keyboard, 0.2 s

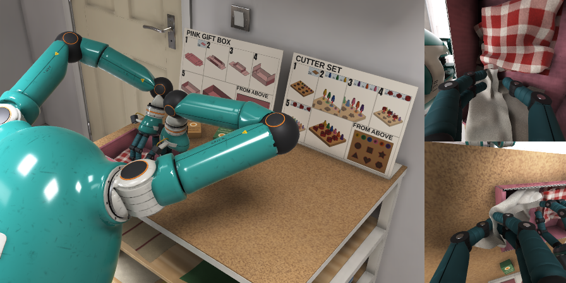R -110 798 1148, -9 97 21, -79 -20 58, 0, tips 0 -8 146, 12 4 147, -12 3 148. L -215 851 1252, -26 90 -36, 52 44 73, 27, tips 0 22 145, 12 -22 146, -12 -22 146. Base. Camera 897, 0 53 85, 100 0 0

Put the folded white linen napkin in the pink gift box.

L> f5 k4 j3 x5 thumb 0 -4 -1 index 0 2 -1 middle 0 2 -1
